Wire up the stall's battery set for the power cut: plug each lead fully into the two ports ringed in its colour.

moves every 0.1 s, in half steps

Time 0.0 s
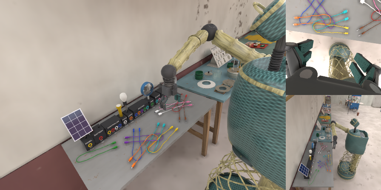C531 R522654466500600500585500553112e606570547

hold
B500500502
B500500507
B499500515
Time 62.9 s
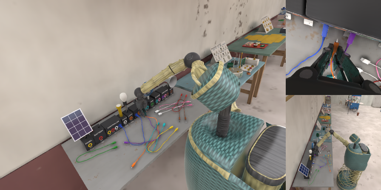C531 R469727541501600499577499564012e573609529

R486508511
R493500501
hold
hold
hold
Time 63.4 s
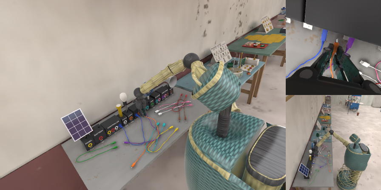C531 R467727542501600500576499565012e571610529

hold
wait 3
R497500500
R494500503
R493500507
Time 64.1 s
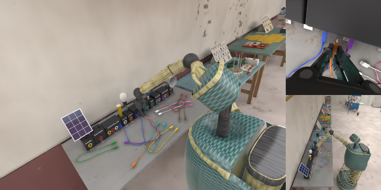C531 R467727543501600500576499565012e571611529

R492500509
R493500507
R493500507
R493500507
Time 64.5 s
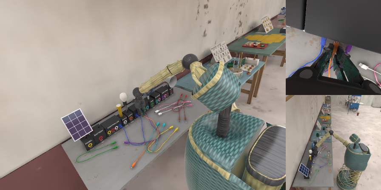C531 R465727544501600500576499565012e569612529

R493500507
R493498507
R493498507
R492498509
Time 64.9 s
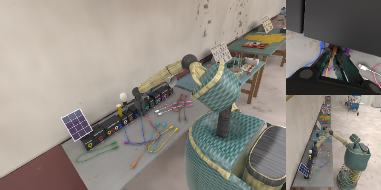C531 R464728546501600500577499564012e568612529

R489498511
R487498513
R486498514e500510506
R487498513e500510506
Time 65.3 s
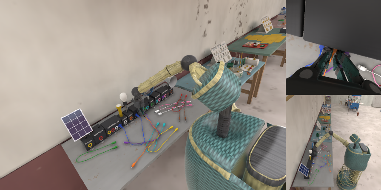C531 R463728547502600499576499564012e567614530

R485500516501500504500e496506501
R482500518e494504500
R497502500501500501500e503498500
hold
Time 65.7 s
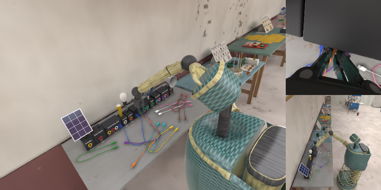C531 R463728547502600499577499564012e567614530

R497500500
hold
hold
hold
R497498500501498504500
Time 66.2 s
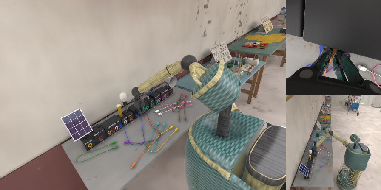C531 R463728547502600500577499564012e567614530

R499498499
R497498500
hold
hold
R499500499500500500500
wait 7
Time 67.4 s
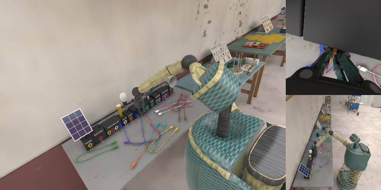C531 R463728547501600500577500564012e568614530

R500500500500500500512
hold
hold
hold
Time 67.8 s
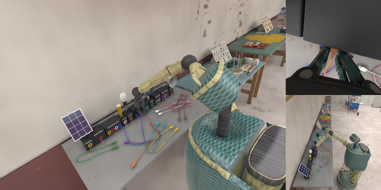C531 R463728547501600500577500564024e568614530

R501494499500500500507
R504478493
R513462490500496500500
R528458497500484500500
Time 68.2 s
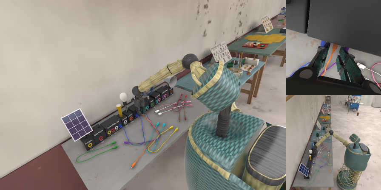C531 R464725546501600500576500565031e570611529

R544470510500468500500e557494511
R557484525500446500500e572512521
R567494532499428499500e578522524
R564498532497422500500e574526522
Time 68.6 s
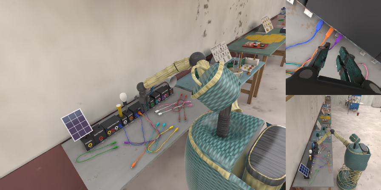C531 R477719550500600500545500589031e585612533

R558500529500420500500e568528519
R557504531500420500500e565528517
R560508531499420499500e564530515
R564512532499420499500e565534514
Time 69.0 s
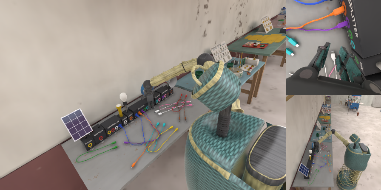C531 R488719556500600500494500600031e600618537

R567518535500424500500e567532510
R557518531500446500500e554524505
R541514521500468500500e538518504
R520508508501486499500e520510503
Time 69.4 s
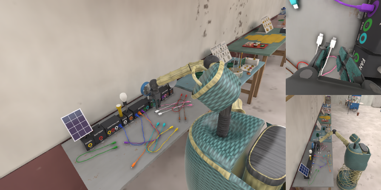C531 R502724564500600499446500584031e612624538

R507502501501496499500e503500500
Re499498499
R499498499
R499502499500502500500
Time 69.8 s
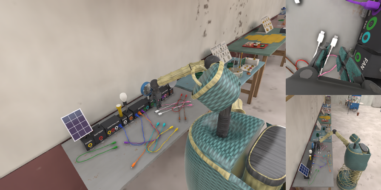C531 R503724564500600500445500583031e613624538

R500514497500504500500
R504528496500508500500
R506538494500508500500
R504540496500506500500
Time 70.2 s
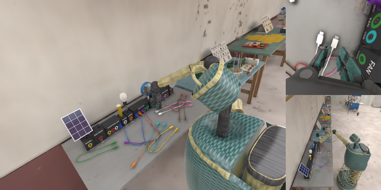C531 R504728564500600500448500586031e612626539

R501536499500504500500e496518507
R499526499
R500512500
hold
